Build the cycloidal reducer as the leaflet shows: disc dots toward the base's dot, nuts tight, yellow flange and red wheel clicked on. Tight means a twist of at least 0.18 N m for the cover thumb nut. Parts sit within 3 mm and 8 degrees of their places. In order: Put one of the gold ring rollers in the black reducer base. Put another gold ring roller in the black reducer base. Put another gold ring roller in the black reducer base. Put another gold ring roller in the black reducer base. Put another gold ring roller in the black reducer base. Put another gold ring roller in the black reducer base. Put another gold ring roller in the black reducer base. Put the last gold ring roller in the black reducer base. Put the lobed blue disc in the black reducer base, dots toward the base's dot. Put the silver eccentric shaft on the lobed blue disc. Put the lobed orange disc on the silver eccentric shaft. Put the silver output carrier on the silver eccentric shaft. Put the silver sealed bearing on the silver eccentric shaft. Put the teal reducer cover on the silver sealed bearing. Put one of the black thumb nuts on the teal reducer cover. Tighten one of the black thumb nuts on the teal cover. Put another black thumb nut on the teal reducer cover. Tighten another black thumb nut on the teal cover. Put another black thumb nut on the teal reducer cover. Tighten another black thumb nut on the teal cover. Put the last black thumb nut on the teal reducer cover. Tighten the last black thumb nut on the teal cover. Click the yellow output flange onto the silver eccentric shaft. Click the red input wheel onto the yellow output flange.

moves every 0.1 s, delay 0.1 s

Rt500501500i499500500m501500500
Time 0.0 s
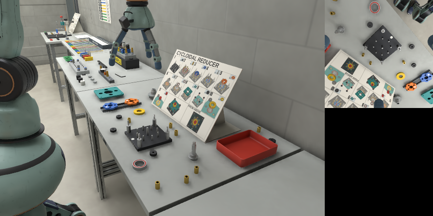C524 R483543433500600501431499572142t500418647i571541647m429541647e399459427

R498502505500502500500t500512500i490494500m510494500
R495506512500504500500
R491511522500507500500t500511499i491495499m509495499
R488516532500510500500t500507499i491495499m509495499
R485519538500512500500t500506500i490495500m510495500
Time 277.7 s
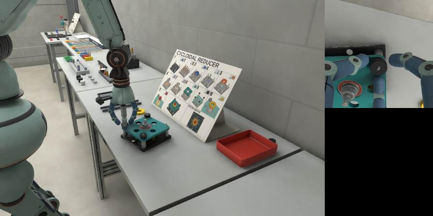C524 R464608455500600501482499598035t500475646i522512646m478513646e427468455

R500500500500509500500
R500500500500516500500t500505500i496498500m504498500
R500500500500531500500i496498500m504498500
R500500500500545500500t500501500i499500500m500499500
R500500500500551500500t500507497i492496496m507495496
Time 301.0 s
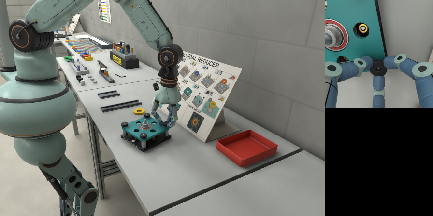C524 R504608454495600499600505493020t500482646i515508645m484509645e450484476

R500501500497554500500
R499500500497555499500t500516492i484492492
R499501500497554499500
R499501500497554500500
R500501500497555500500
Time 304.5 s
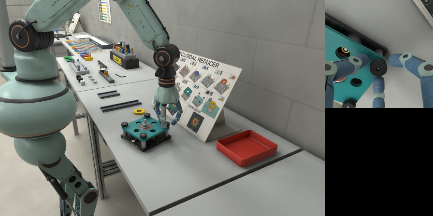C524 R504608454500600500579500438035t500475646i522512647m478513647e449482476

R500500500501442500500
R500500500500441500500
R500500500500440500500
R500500500500441500500
R500500500500442500500
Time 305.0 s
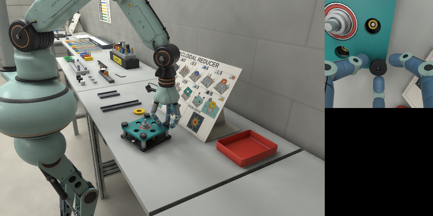C524 R504608454500600500590500544035t500475646i522512647m478513647e449482476

R500500500500442501500
R500500500500442501500
R500500500500441500500
R500500500500440500500
R500500500500441500500
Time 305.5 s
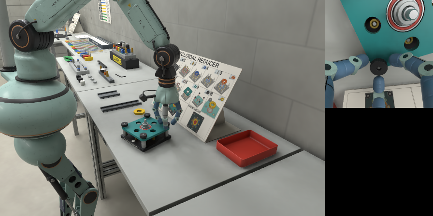C524 R504608454500600500501500600035t500475646i522512647m478513647e449482476

R500500500501441500500
R500500500500442501500
R500500501499446501500
R501500502499466501500
hold
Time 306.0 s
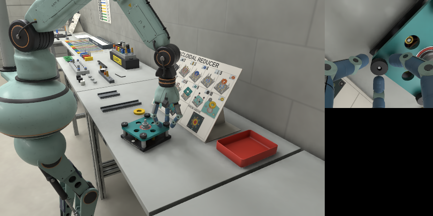C524 R504608455499600499414499551035t500475646i522512647m478513647e449482476

hold
R500500499500500500500
hold
R500500500
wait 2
R499500499501501499500t500505500i496498500m505497500
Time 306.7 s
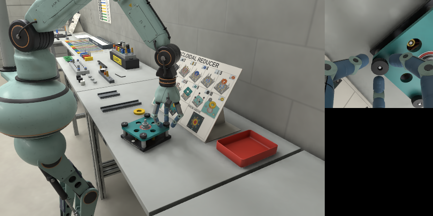C524 R504608455499600499412499548035t500475646i522512647m478513647e449482477

R498501498501504499500
R498500498501511500500i496498500m505497500
R499500500500521500500t500504500i496497500m504498500
R500500500500537500500t500504498i494497497m507496497
R500500500500551500500t500509496i488493494m513492493
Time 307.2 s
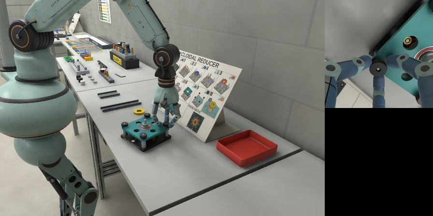C524 R503608454499600500422499562025t500480647i518510647m482510647e449482476

R500501500500557500500t500515492i483490489m518488488
R500500500499559500500i483490490m519488488
R500499500499558500500m518488489
R500499500500560500500
R500499499500559499500
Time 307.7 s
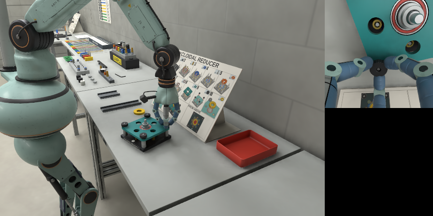C524 R504608454499600500504500600020t500482645i515508645m485510646e449482476

R499499499499559500500
R499499500500558500500
R500500500500558500500
R499499499500559500500
R499499499500560500500
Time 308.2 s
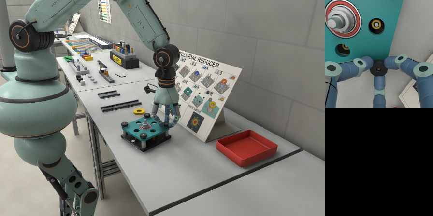C524 R504608454499600500595501531020t500482645i515509645m485510646e449482476

R499500500499560500500
R499499500499559500500i482491490m517487489
R499499500500558500500
R499500500500559499500
R499500500500558500500
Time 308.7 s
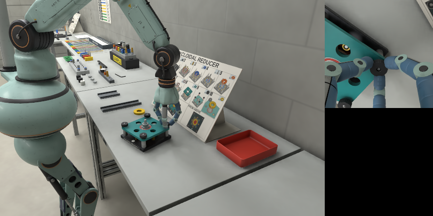C524 R504608454499600500569501427020t500482645i515509645m485510646e449482476

R499499500500558500500
R499499500499559500500
R499500500499559500500
R499500500500558500500
R499499500500559500500
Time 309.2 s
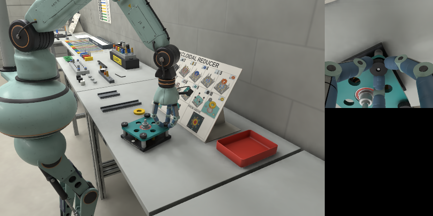C524 R504608454499600500465500406020t500482645i515509645m485509646e449482476

R499500500499559500500
R500500500499558500500
R500499500500558499500
R500499500500555499500
R500500500500534500500
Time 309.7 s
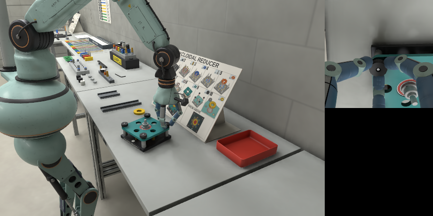C524 R504608454500600500401500489020t500481645i515509645m485509646e449482476

R500500500500512500500t500514493i484491491m517488489
hold
hold
R500499500500498500500t500511495i488493493m513490492
R500499500500495500500t500504499i496497498m505497498
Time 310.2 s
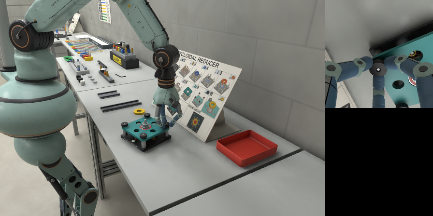C524 R504608454500600501402500520020t500482645i515509645m484509646e449482476

R500500500500488500500t500499500i501500500m499501500
R500500500500479500500t500497500i503501500m498502500
R500500500500463500500t500496500i504502500m497502500
R500500500500449500500
R500500500500443500500t500499500
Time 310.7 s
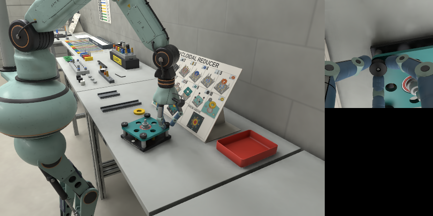C524 R504608454500600500401500485026t500478646i517510645m482510646e449482476

R500500500500442500500t500499500i502501501m498502500
R500500500501441500500t500499500i502501501m498502500
R500500500501442500500t500498501i502501501
R500500499500442500500
R500500500500442500500i502501500
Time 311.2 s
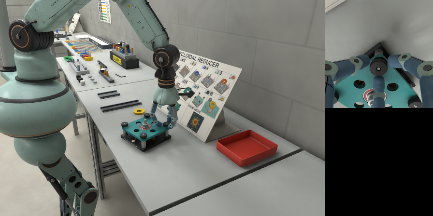C524 R504608454500600501468501405032t500476646i520512646m479512646e449482476

R500500500500442500500m499500500
R500500500500441500500
R500500500500442500500
R500500500501442500500
R500500500501442500500
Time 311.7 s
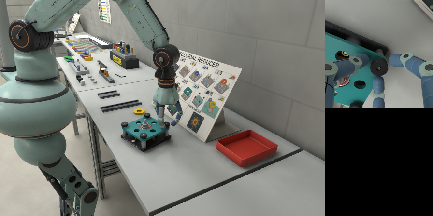C524 R504608454500600500570501429035t500475647i522513646m478512646e449482476

R500500500500441500500
R500500500500443500500
R500500500500442500500
R500500500500442500500
R500500500500442500500
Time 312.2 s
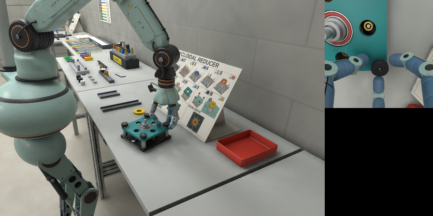C524 R503608454500600501595500530035t500475647i522513646m478512646e449482476

R500500500500443500500
R500500500500442500500
R500500500500441500500
R500500500500441500500
R500500500501442500500
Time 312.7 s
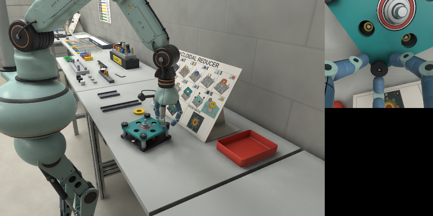C524 R503608454499600501517500599035t500475647i522513646m478512646e449482476

R500500500501442500500
R500500500500442499500
R500500500500446499500
R500500500500466500500
R500500500500488500500
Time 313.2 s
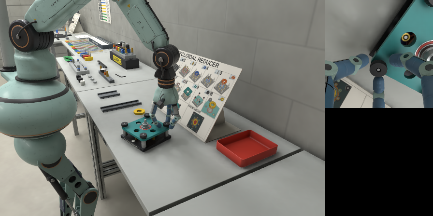C524 R504608454500600501421499561035t500475647i522513646m478512646e449482475

hold
hold
R500499501500502500500t500505500i496498500m504498500
R501499501500505500500
R501500500500512500500t500506500m504498500
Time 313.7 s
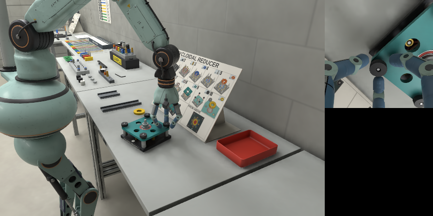C524 R504608454500600501415499553034t500476647i522513646m478512646e449482476

R500500500500521500500t500504500i496498500m504498500
R500500500500537500500i496498500m504498500
R500500500500552500500t500504498i496497498m505498498
R500500500500558500500t500510495i489494494m511493494
R500500500500559501500t500514493i484492491m515490491
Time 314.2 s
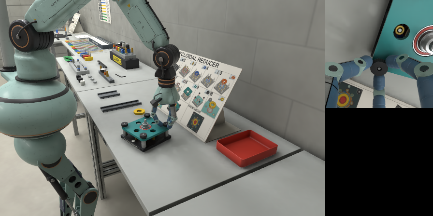C524 R504608454500600501456499590023t500481647i517510647m484510647e449482476

R500500500500559501500t500512494i485493492m513490492
R500500500500559500500t500514493i484492491m515489491
R500499501500558500500t500514493i483491490m516489490
R500499500500558500500
R500500500500560500500m516489490
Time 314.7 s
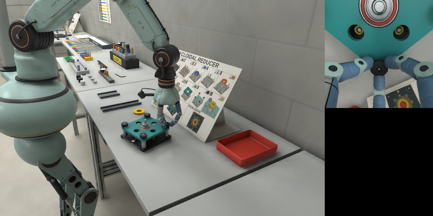C524 R504608454500600501561499579020t500482646i516509645m485509646e449482476

R500499500500560500500
R500499500500559500500
R500499500500559500500
R500499500500559500500
R500499500500559500500
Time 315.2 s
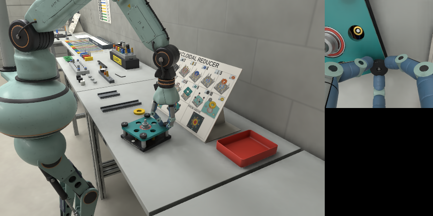C524 R504608454500600501598500480020t500482646i516509645m485509645e449482476

R500499500500559500500
R500500500500559500500
R500500500500558500500i483492491m515488490
R500499500500558500500
R500499500500559500500
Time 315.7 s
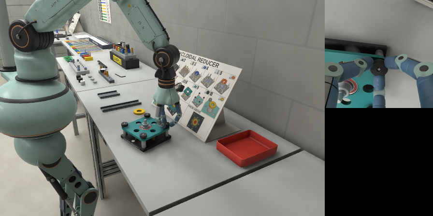C524 R504608454500600501536501407020t500483646i516509645m485509645e449482476

R500499500500560500500
R500500500500559500500
R500500500500559500500
R500499500500559500500
R500499500499558500500
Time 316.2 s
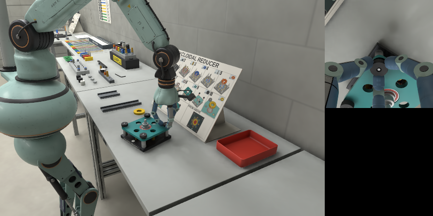C524 R504608454500600501424501435020t500482646i516509645m485509645e449483476

R500500500499559501500
R500500500500556501500
R500499500500534500500
R500499500500512500500
Rt500512494i487493493m513490492
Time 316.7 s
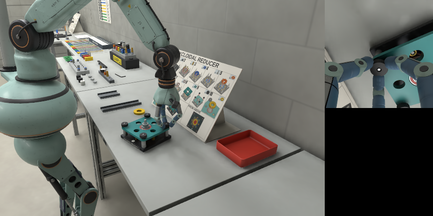C524 R504608454500600501403499524020t500482646i515509645m484509645e449483476

R500499500500500500500t500510495i489495495m510492494
hold
hold
Ri489494494
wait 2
R500499500500498500500t500505498i494497497m505496497
R500498500500495500500t500501500i500500501m501500500
R500498500500489500500t500498500i502501500m498501500
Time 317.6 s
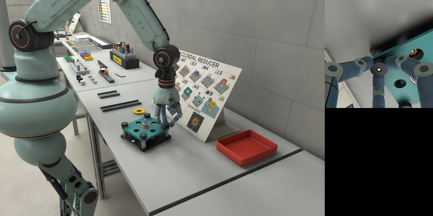C524 R504608454500600501403499524021t500482646i516509645m484509646e449483476

R500499500500479500500t500496500i504502500m497502500
R500499500500463500500t500496499m497502499
R500499500500449500500
R500500500500442500500t500497500m498501500
R500500500500441500500i502501501m498501501
